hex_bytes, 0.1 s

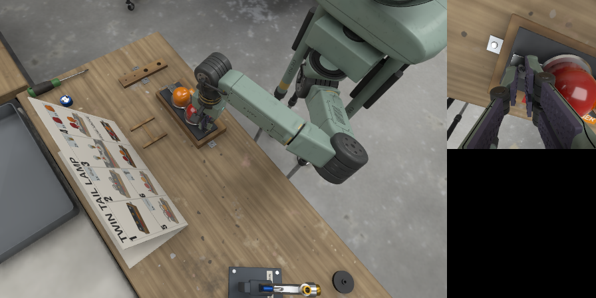R 37 782 450, 0 100 0, -86 0 51, 8. Camera 1714, 10 90 42, 99 -11 0

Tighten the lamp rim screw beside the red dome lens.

800800800800800800FFF
